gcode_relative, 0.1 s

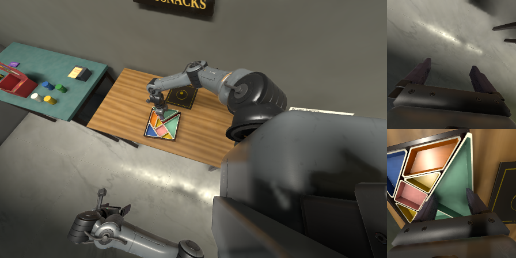R 442 -487 890, 0 0 -100, -4 -100 0, 69. L 514 114 1049, 7 -6 -100, -100 -6 -6, 94. Base. Head -83 69. Camera 166 -55 1763, 4 -36 -93, -99 -12 0

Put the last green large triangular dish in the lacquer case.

T1 G91 G1 X0.8 Y1.1 Z-5.1 A0.0 B0.5 C0.5 S73.9
